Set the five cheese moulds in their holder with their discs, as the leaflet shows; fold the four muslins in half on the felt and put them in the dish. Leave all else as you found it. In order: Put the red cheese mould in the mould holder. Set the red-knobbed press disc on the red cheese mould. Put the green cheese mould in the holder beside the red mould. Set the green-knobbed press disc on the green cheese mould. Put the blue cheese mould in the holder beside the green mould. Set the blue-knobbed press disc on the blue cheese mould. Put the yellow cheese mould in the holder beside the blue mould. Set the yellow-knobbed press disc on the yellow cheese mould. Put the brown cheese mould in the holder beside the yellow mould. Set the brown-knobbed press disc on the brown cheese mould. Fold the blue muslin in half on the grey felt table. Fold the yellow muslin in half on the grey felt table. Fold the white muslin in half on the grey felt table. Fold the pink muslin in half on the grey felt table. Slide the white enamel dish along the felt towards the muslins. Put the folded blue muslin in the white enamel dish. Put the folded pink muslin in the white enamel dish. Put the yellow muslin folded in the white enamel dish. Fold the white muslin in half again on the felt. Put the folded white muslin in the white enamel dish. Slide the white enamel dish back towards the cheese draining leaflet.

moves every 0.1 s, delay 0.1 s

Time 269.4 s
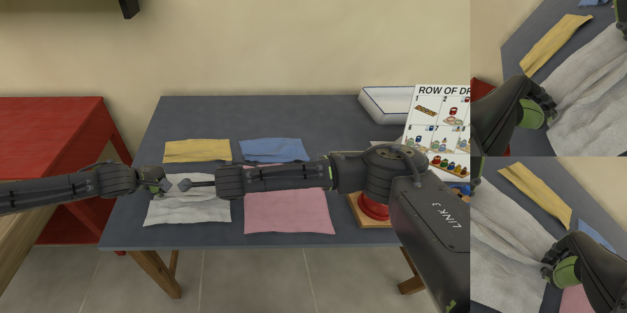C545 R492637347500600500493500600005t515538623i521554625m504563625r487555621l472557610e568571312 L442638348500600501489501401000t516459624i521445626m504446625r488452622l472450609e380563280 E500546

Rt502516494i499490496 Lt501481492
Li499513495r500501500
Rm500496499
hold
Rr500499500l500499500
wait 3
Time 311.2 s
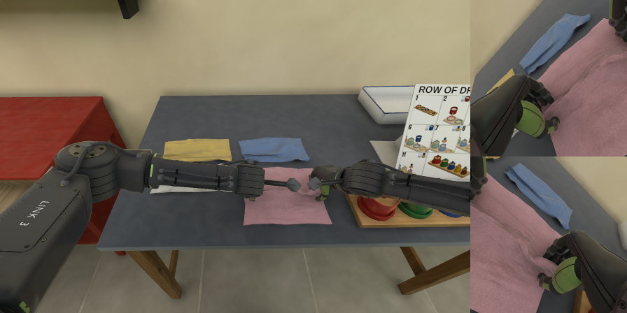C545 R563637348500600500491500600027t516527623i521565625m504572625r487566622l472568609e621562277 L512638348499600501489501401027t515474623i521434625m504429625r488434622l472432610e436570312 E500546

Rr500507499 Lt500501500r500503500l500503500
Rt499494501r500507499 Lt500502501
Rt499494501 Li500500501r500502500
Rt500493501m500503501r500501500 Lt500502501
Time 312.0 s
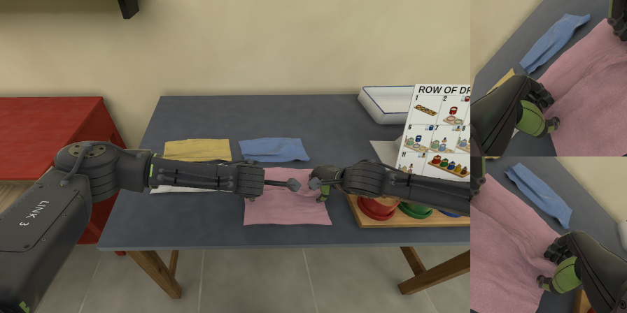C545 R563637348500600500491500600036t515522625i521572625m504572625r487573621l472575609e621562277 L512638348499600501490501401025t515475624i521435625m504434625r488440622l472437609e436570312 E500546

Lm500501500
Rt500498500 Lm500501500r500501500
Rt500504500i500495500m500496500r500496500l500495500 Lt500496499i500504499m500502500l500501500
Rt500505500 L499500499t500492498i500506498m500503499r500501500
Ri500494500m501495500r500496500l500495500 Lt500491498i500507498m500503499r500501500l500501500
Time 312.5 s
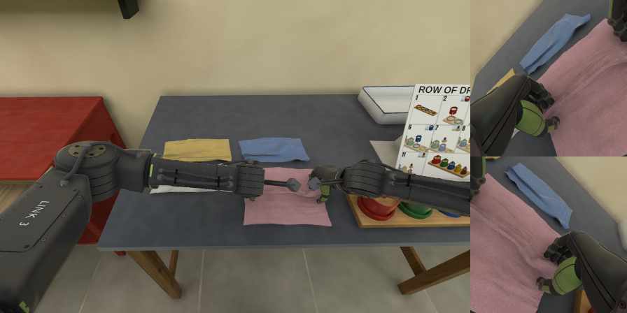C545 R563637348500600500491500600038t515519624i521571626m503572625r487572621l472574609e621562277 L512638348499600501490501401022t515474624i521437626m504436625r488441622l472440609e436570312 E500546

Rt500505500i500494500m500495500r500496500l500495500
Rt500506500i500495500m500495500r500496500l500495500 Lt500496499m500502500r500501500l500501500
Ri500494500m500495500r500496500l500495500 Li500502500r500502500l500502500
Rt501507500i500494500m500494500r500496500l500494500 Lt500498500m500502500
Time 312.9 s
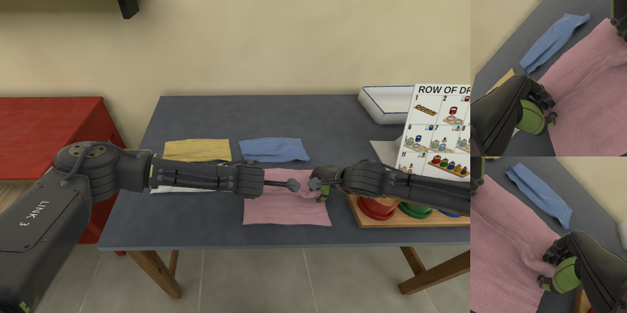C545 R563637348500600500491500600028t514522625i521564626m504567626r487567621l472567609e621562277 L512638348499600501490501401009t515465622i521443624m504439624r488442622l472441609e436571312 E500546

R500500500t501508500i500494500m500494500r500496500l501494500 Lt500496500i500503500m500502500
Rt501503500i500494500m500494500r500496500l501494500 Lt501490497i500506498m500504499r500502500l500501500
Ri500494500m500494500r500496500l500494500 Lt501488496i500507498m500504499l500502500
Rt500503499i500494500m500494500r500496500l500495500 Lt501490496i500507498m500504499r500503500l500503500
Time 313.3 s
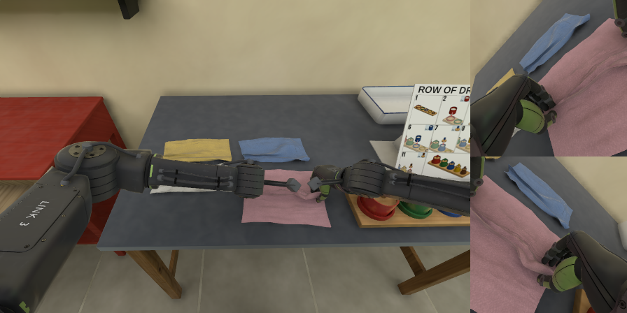C545 R563637348500600500491500600019t515524626i521557626m504560626r487562621l473560609e621561277 L512638348499600501490501401002t516461622i521446624m504442624r488444622l472442609e436571313 E500546

Ri500493499m500494500r500496500l500495500 Lt501490497
Ri500493498m500494499r500496500l500494500 Li499508498m500504500
Rm500493499r500495500l500494500 Lt501489496m500504499r500502500l501502500
Rm500494499r500495500 Lt501488496i499509497m500505499
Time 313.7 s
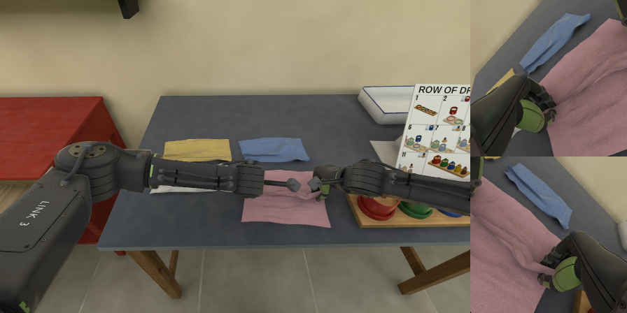C545 R564637349500600500491500600010t515526625i521549625m504554626r487557621l472553610e621562277 L512638348499600501490501401000t516460622i521446624m504444624r488447622l472445609e436570312 E500546

Rm500494500r500495500 L499500499t501487496r500503500l500502500
R499500499t501508498m500499499r500493500 Ll500502500
Rt501515496i499496498m501498498 Lt501486495i499510497m500505498
Rt502522494i499492497m501497497 Lr500501500l500502500
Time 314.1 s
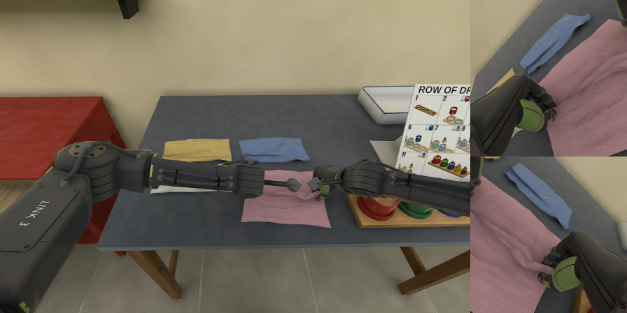C545 R563637348500600500491500600004t515528624i521546624m504548625r487550622l472549609e621562277 L512638348499600501490501401000t516460623i521446625m504445625r488450622l472447610e436571312 E500546

Rt502520494i499491496m501496498 Li499511496m501506498r500501500
Lt502485494r500502500
Rt502520493i498489495m500494497 Lm501506498l500501500
Rm500493497
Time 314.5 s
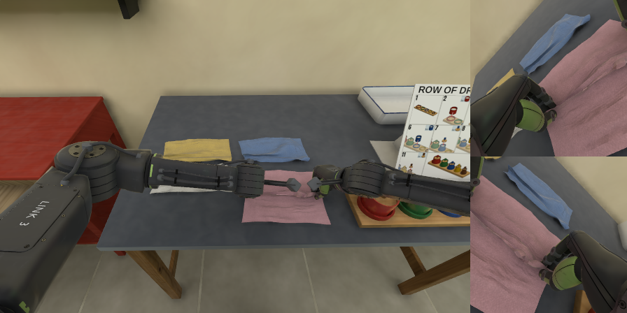C545 R563637348500600500491500600000t516533624i522547625m505550625r487547621l472549609e621562277 L512638348499600501490501401000t516461623i521447625m504446625r488451622l472449610e436570312 E500546

hold
Li499511496
hold
L499500499
R500498498 L499498499t502484494m500506497
R499495498 L499496498i500512495
R499491499t501520493 L499492498l500501500
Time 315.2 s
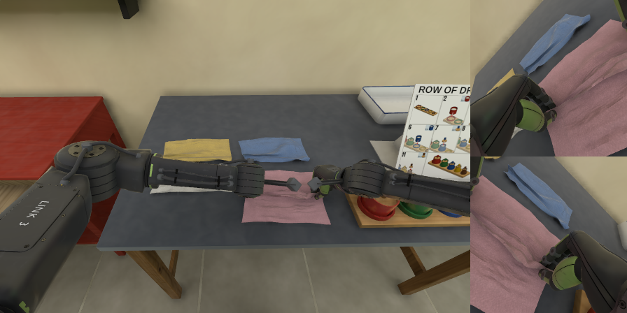C545 R564637348500600500491500600000t517533624i524547625m504549625r487547621l472549609e621562277 L512637348499600501490501401000t515461623i520447626m504446625r488452622l472450610e436570312 E500546

R499487499 L500488498r500501500
R499485499 L500486498
R499486499 L499487499
R499487499 L499487499
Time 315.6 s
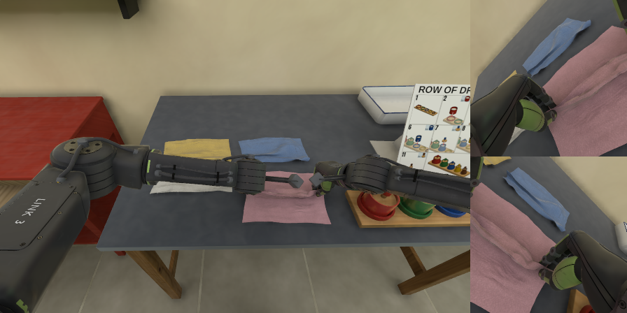C545 R563632348500600500491500600000t517534624i524547625m504549625r487547621l472549609e622560276 L513633348499600501490501401000t516461623i521447626m504446625r488453622l472451610e435569313 E500546

R499487498 L499487498
R499489498 L499489498
R499492499 L499492499
R499495499
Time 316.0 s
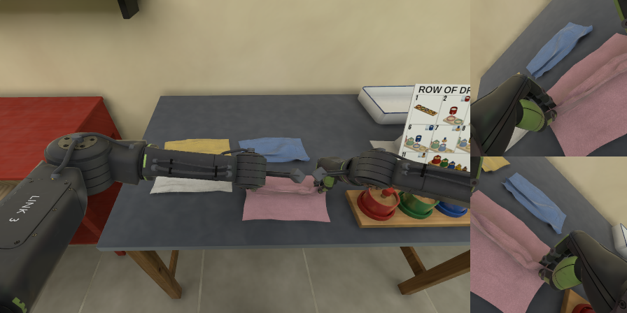C545 R563628348500600500491500600000t517534624i524547625m504549625r487547621l472549609e623558275 L512628347499600501490501401000t516461623i521447626m504446625r488453622l472451610e435566313 E500546

L499498499
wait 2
R499495499 L499495499
R499490499 L499491499
R499486498 L499486498e500489502
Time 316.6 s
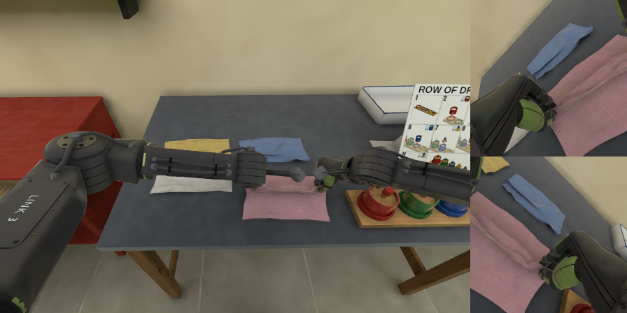C545 R563627348500600500491500600000t517534624i524547625m504549625r487547621l472549609e623558275 L512627347499600501490501401000t516461623i521447626m504446625r488453622l472451610e434566313 E500546

R499484497 L499483497
R500482497 L499482497
R500482497 L499483497
R499482495 L499482495
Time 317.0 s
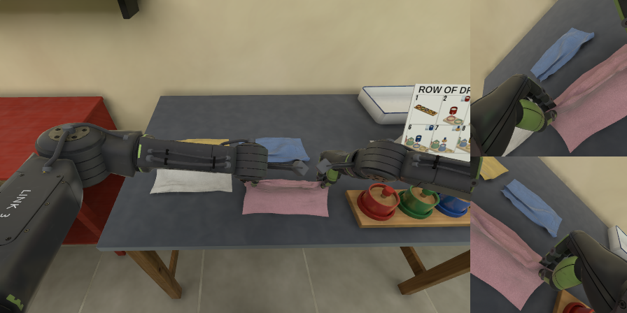C545 R563620347500600500491500600000t517534624i524547625m504549625r487547621l472549609e624556274 L512621347499600501490501401000t516461623i521447626m504446625r488453622l472451610e434561314 E500546

R499482494 L499482493
R499483491 L499483491
R499486489 L499486489
R499491488 L499491488
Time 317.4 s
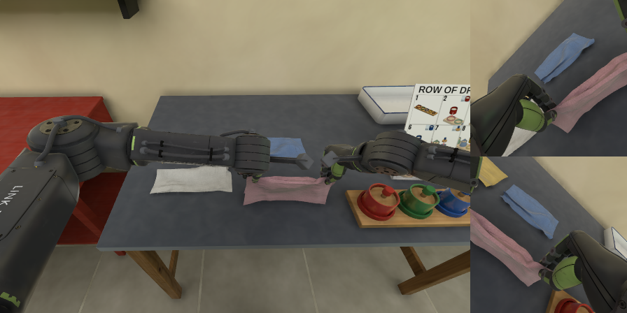C545 R563613345500600500491500600000t517534624i524547625m504549625r487547621l472549609e625553271 L512614344499600501490501401000t516461623i521447626m504446625r488453622l472451610e433558314 E500546

R499496486 L499496487
R499498484 L499499484
R500499483e504496491 L499499483
R500499485 L500499484
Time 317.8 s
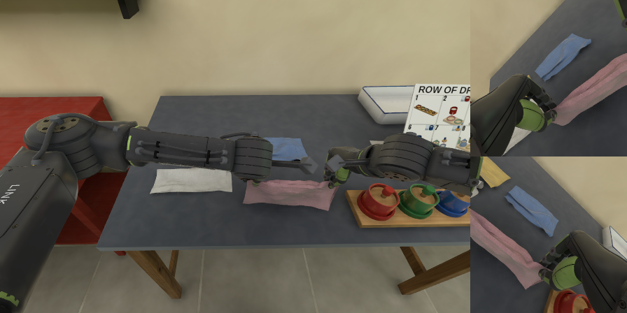C545 R563611339500600500491500600000t517534624i524547625m504549625r487547621l472549609e627553268 L512612339499600501490501401000t516461623i521447626m504446625r488453622l472451610e433557314 E500546

R499498488 L499499488
R499499492m500493497 L499500493
hold
Rt501520493
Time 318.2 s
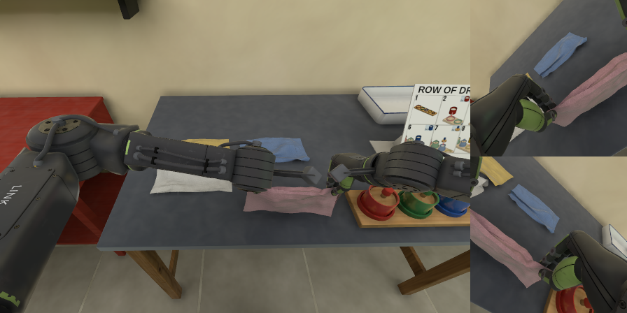C545 R564611334500600500491500600000t517534624i524547625m504549625r487547621l472549609e628552265 L513612334500600501490501401000t516461623i521447626m504446625r488453622l472451610e433558314 E500546

Rm501495498
Rt501519493
hold
hold
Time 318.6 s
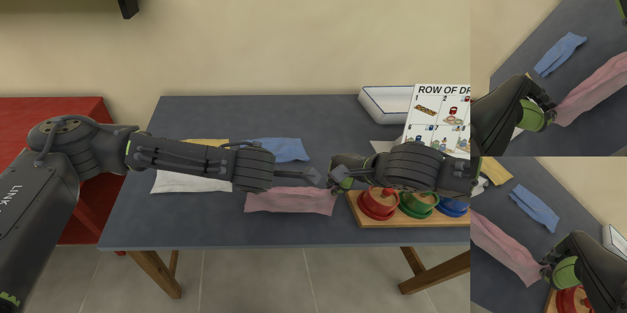C545 R564611334500600500491500600000t516536623i524547625m504546625r487547621l472549609e628552265 L513612334499600501490501401000t516461623i521447626m504446625r488453622l472451610e433558314 E500546

hold
hold
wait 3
R499501502 L499501502e502498500
R499504506 L499504506e502499500
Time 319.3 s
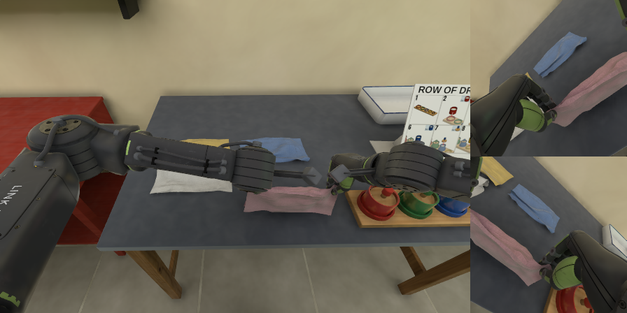C545 R564611334500600500491500600000t516536623i524547625m504546625r487547621l472549609e628552265 L513612334499600501490501401000t516461623i521447626m504446625r488453622l472451610e433558314 E500546

R499506511 L499506511
R499507515 L499507514
R499506516 L499505516
R499505516 L499505517
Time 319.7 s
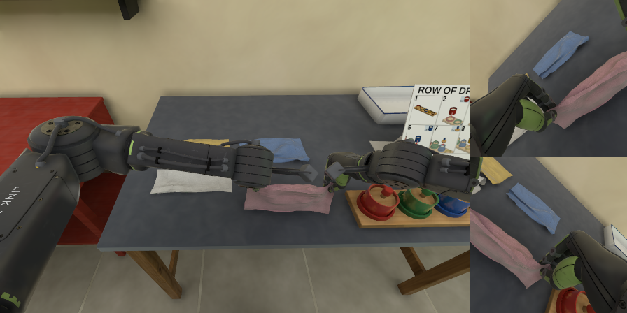C545 R563614339500600500491500600000t516536623i524547625m504546625r487547621l472549609e626553268 L513615339499600501490501401000t516461623i521447626m504446625r488453622l472451610e433559314 E500546

R499505517 L499505517
R498505517 L499505516
R498506516 L499506516
R499506515 L498507515
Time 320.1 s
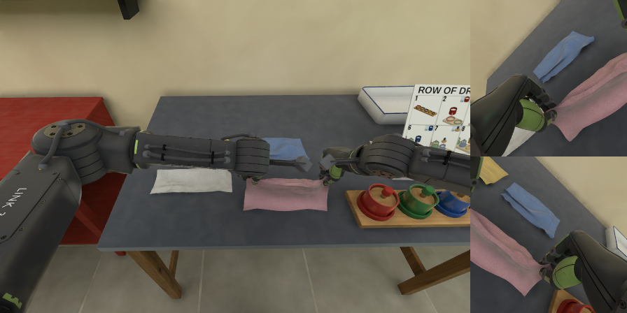C545 R563617347500600500491500600000t516536623i524547625m504546625r487547621l472549609e624554273 L513618346499600501490501401000t516461623i521447626m504446625r488453622l472451610e434560314 E500546

R499507515 L499508515e502503500
R499508514 L499508514e505501501
R499510513 L499509514
R499510514 L499509514
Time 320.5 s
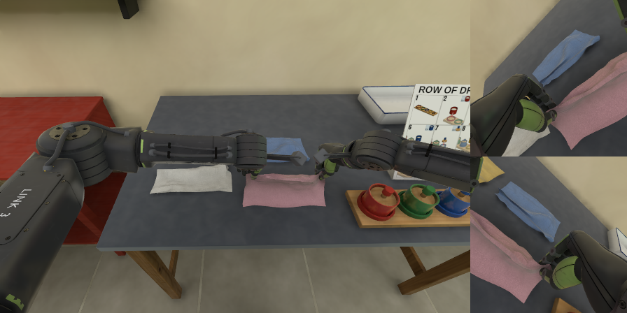C545 R563620353500600500491500600000t516536623i524547625m504546625r487547621l472549609e621555278 L512621353499600501490500401000t516461623i521447626m504446625r488453622l472451610e435561314 E500546

R499510514e492502511 L499510514
R499510514e492502511 L499511514
R499510514e492502511 L499511514
R498510513e491505511 L499511513
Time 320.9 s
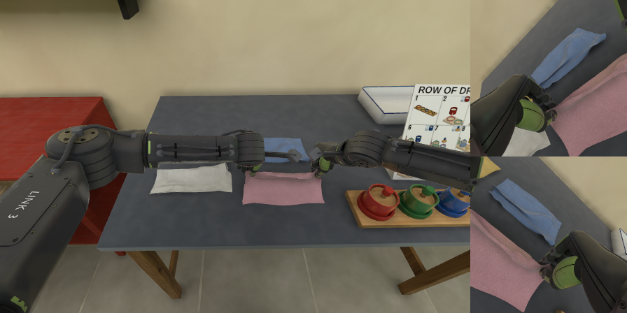C545 R563626360500600500491500600000t516536623i524547625m504546625r487547621l472549609e618557282 L512626360499600501490501401000t516461623i521447626m504446625r488453622l472451610e437563314 E500546

R499509513 L499509513
R499510514 L499509514
R499511514 L499511513
R499510513 L499510513
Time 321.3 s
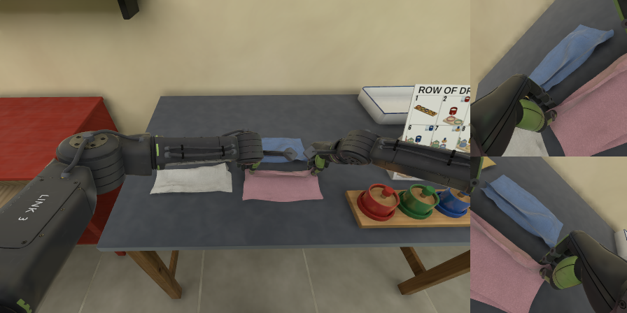C545 R563631366500600500491500600000t516536623i524547625m504546625r487547621l472549609e614559286 L512632366499600501490500401000t516461623i521447626m504446625r488453622l472451610e439566313 E500546

R499508510 L499508510
R499505507 L499505506
L499502503
hold
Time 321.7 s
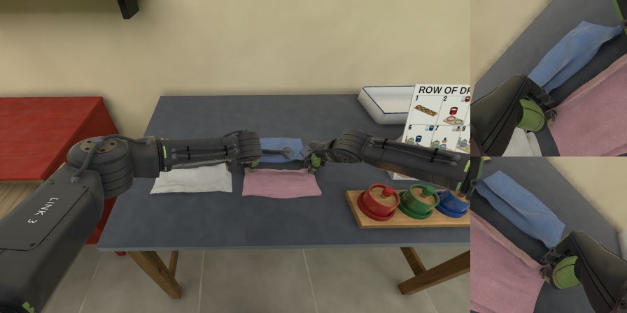C545 R563635371500600500491500600000t516536623i524547625m504546625r487547621l472549609e611562289 L512636371499600501489500401000t516461623i521447626m504446625r488453622l472451610e442569313 E500546

hold
R500499499
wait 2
Rt501518494i496490496r500501500 Li500511496l500499500
Rt501510496i497497498m500503499r499507501l499506501 Lt501492497i500504498m500500499r499494500l499495500
Rt500497500i497510501m500511501r499516501l498515501 Lt500505500i500492500m500490500r499483502l498484501
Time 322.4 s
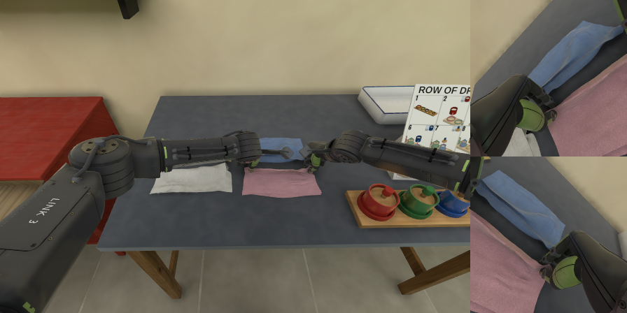C545 R563635371500600500491500600000t516537624i524547625m504546625r487547621l472549609e611562290 L512636371499600501490501401000t516461623i521447626m504446625r488453622l472451610e442569313 E500546

Rt499488501i497516501m500521501r499519500l499522500 Lt499514501i500482501m500485500r500482500l500479500
Rt500485502i500521501m500520501r501513500l501516499 Lt499516502i500484500m500486500r501488499
Rt500489501i499515500m500513500r501509499l502508499 Lm500492500r501493498l502493499
Rt500496500i499507499l501503499 Lt500504500i500498499m500498500r500494500l501497499
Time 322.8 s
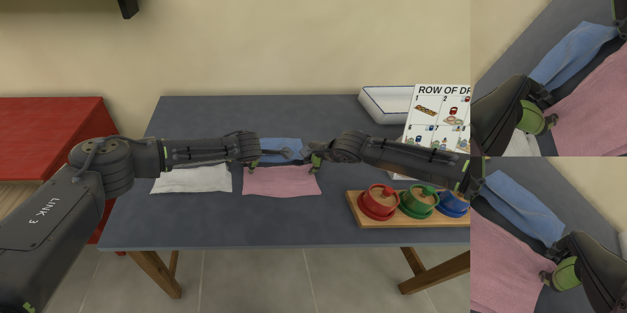C545 R563635371500600500491500600020t515528624i522562626m504564626r487565622l471569610e611562290 L512636371499600501490501401024t515472624i521433626m504433625r487436622l471431610e442569313 E500546

Lt500501500
Rl500501500
hold
hold
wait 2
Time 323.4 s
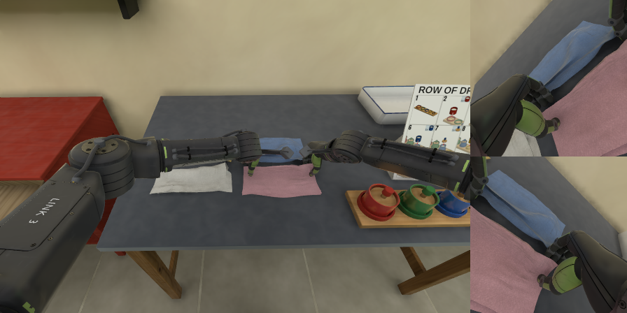C545 R563635371500600500491500600031t515524624i521569625m504570626r487569621l472572609e611562290 L512636371499600501490501401031t515476624i521430625m504431625r488430622l472428609e442569313 E500546

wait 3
R499499500
R499498503 L499499503
R499497506 L499497506
R499491506 L499491506
R498485504 L499485504
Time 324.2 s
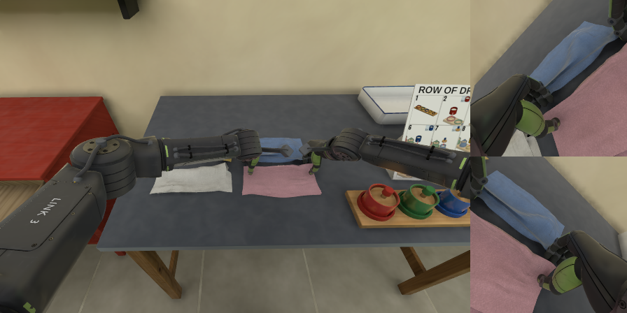C545 R563635373499600500491500600031t515524624i521569625m504570626r487569621l472572609e610562290 L512635373499600501490501401031t515476624i521430625m504431625r488430622l472428609e443569313 E500546

R499481501 L499481500
R499480498 L499481497
R499481496 L499481496
R499482495 L499482495e497487502
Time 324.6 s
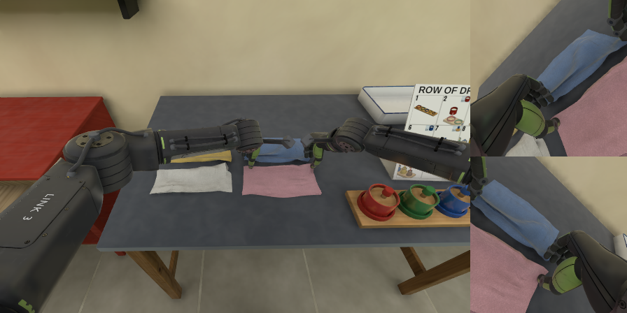C545 R563627374499600500491500600031t515524624i521569625m504570626r487569621l472572609e611559290 L512628373499600501490501401031t515476624i521430625m504431625r488430622l472428609e442566313 E500546

R500482494e504490497 L499482494e497488502
R499483493 L499483493
R499486493 L499486494
R499490495 L499490495
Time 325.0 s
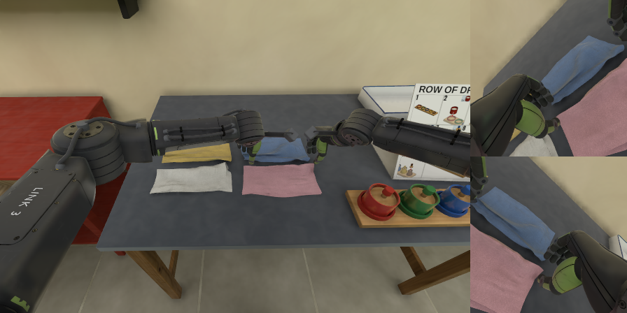C545 R563620372499600500491500600031t515524624i521569625m504570626r487569621l472572609e613555289 L512621371499600501490501401031t515476624i521430625m504431625r488430622l472428609e440561314 E500546

R499495497
hold
L499499499
hold
R499498498t500493500i500507501m500507500r500507500l500507500 L497498498t500507500i500493500m500493500r500493500l500493500
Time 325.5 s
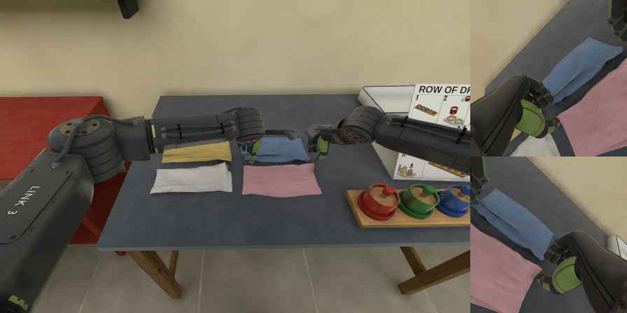C545 R563618371499600500491500600031t515524624i521569625m504570626r487569621l472572609e614554288 L512619370499600501490501401031t515476624i521430625m504431625r488430622l472428609e439560314 E500546

R499496496 L489496496
R500494495 L479494493
R500492493t500498500i500502500 L467491490t500502500
R500491491 L459490488e460492493
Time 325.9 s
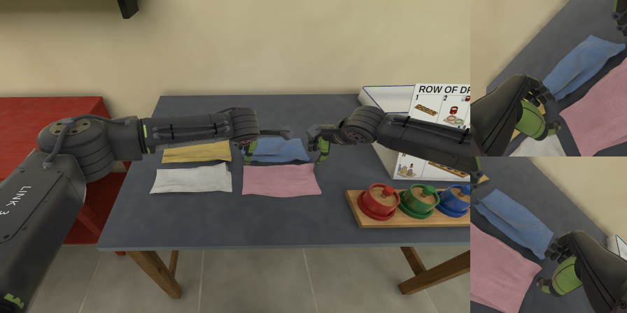C545 R563617370499600500491500600043t515518624i521576626m504576626r487576621l472578609e614554287 L508618369499600501490501401043t515482624i521424625m504424625r488423622l472422609e434559314 E500546

R500491490 L456489487500501500500e457489490
R500491490 L456490486
R501492490 L456490486
R501492490 L456491487
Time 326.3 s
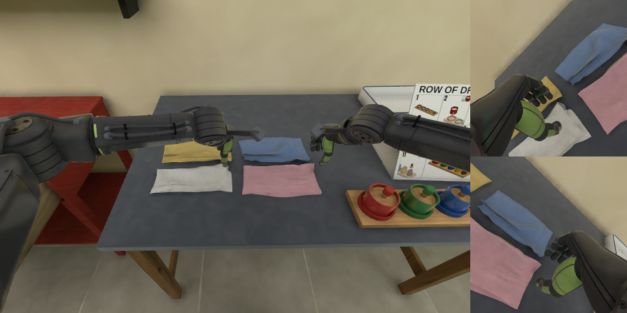C545 R564614366500600500491500600044t515517624i521576626m504576626r487576621l472579609e617552284 L490614364500600501489501401044t515483624i521424625m504424625r488423622l472422609e416555310 E500546

R501492490 L456492486
R501491490 L456492486499501500500e463493477
R500491490 L456493486e465493475
R501492490 L457494486e467495473
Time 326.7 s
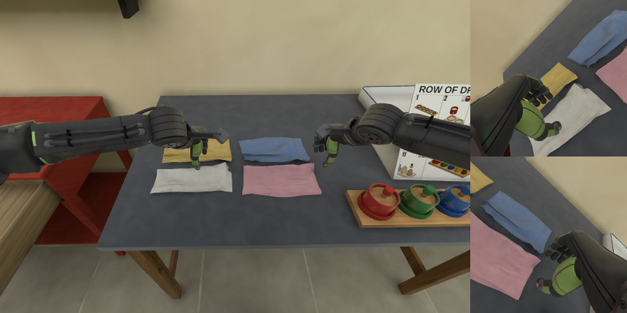C545 R565611362499600500491500600044t515517624i521576626m504576626r487576621l472579609e619551281 L471610358500600501488501401044t515483624i521424625m504424625r488423622l472422609e399553300 E500546

R501493489 L456496485e468498470
R501492489 L456496485e468496467
R501493490 L456497484
R501493489 L457497485
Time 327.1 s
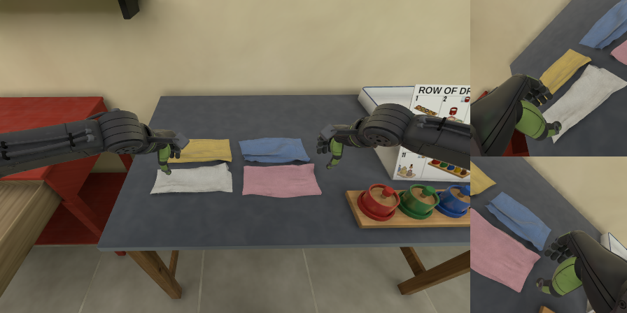C545 R565608358499600500491500600044t515517624i521576626m504576626r487576621l472579609e621550278 L452609352500600501488501401044t515483624i521424625m504424625r488423622l472422609e384552287 E500546

R501493489 L457496485500501500500
R501494489 L457497485
R502494489500501500500 L457497485
R502494489 L457497485
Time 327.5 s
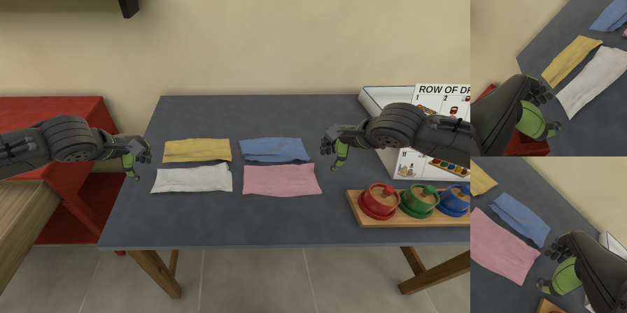C545 R566605354500600500491500600044t515517624i521576626m504576626r487576621l472579609e623550275 L433607346500600501487501401044t515483624i521424625m504424625r488423622l472422609e373551270 E500546

R502494489 L457497484
R502494489 L457498484
R502494489 L457498484
R502494489 L457498484
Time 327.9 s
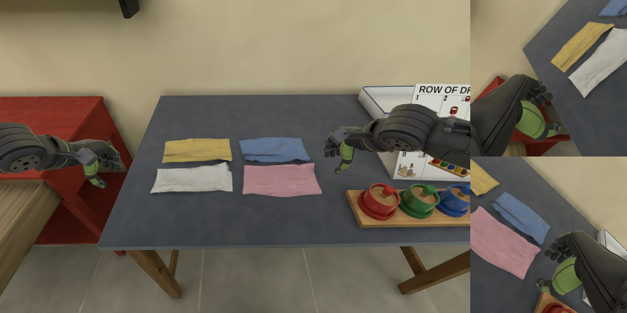C545 R567603350499600500492500600044t515517624i521576626m504576626r487576621l472579609e625549272 L415607339500600500487500401044t515483624i521424625m504424625r488423622l472422609e367551253 E500546

R502494489500501500500 L457498484
R502495489e503496493 L459499485500501501500
R501496491 L468499487
R501497493 L477499491
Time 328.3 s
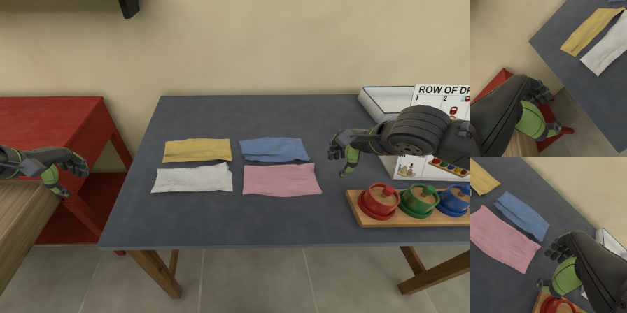C545 R567601345500600500493500600044t515517624i521576626m504576626r487576621l472579609e627549269 L396607333499600501486501401044t515483624i521424625m504424625r488423622l472422609e366551238 E500546

L489499495
L497498498
hold
L501499500
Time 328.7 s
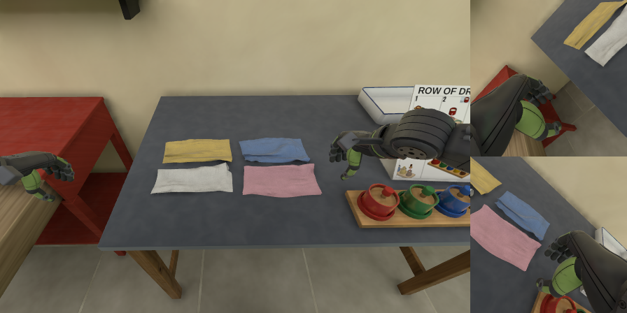C545 R568601344500600500493500600044t515517624i521576626m504576626r487576621l472579609e628549268 L390607330499600501486500401044t515483624i521424625m504424625r488423622l472422609e366551234 E500546

hold
hold
R501500499 L501499499
R502500499 L502500499
hold
